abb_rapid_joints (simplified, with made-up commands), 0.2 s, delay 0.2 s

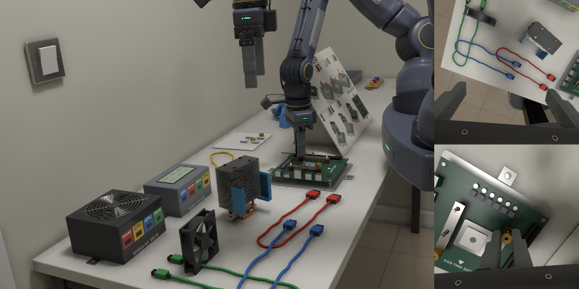R joints -13 48 3 115 -47 30 41, 389 -92 53, 0 0 -100, 31 -95 0, 14. L joints -11 13 -15 88 -17 79 0, 443 303 343, 0 0 -100, 0 -100 0, 110. Torso joints 564. Base. Camera 320 1186 500, 22 -93 -31, -98 -20 -10
T_ROB_R: MoveAbsJ [-12.9,48.0,2.9,115.5,-46.7,30.3,40.5], v10, fine, tool0;
T_ROB_R: g_MoveTo 14.0;
T_ROB_L: MoveAbsJ [-10.6,13.2,-14.6,87.9,-17.1,78.6,-0.2], v10, fine, tool0;
T_ROB_L: g_MoveTo 110.0;
Set_torso [563.6];
Set_base [0.0,0.0,0.0];

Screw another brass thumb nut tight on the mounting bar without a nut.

T_ROB_R: MoveAbsJ [-23.4,48.5,-9.9,115.4,-29.0,25.0,82.1], v300, fine, tool0;
T_ROB_R: g_MoveTo 9.3;
Set_base [0.0,0.1,0.0];
